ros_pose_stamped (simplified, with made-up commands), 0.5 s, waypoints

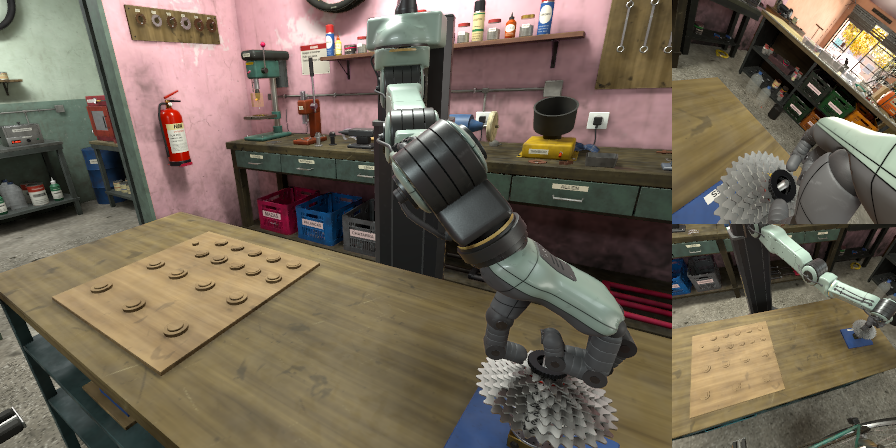R 777 314 140, 0 2 -100, -3 100 2, 24, tips 22 26 129, 22 87 130, 8 52 89, -13 48 79. Base. Camera 1150 226 450, -86 -36 -37, -37 93 -5
pose: {position: {x: 0.7768, y: 0.3140, z: 0.1401}, orientation: {x: -0.013, y: 1.000, z: 0.008, w: 0.000}}
gripper: {position: 0.0244}
thumb: {thumb_x: 0.0223, thumb_y: 0.0261, thumb_z: 0.1288}
index: {index_x: 0.0222, index_y: 0.0868, index_z: 0.1304}
middle: {middle_x: 0.0082, middle_y: 0.0524, middle_z: 0.0895}
ring: {ring_x: -0.0132, ring_y: 0.0481, ring_z: 0.0793}
base: {forward: 0.0000, left: 0.0000, turn_left: 0.000}

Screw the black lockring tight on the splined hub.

pose: {position: {x: 0.7766, y: 0.3139, z: 0.1405}, orientation: {x: -0.015, y: 1.000, z: 0.008, w: 0.001}}
gripper: {position: 0.0174}
thumb: {thumb_x: 0.0223, thumb_y: 0.0311, thumb_z: 0.1288}
index: {index_x: 0.0232, index_y: 0.0818, index_z: 0.1304}
middle: {middle_x: 0.0082, middle_y: 0.0524, middle_z: 0.0896}
ring: {ring_x: -0.0133, ring_y: 0.0481, ring_z: 0.0794}
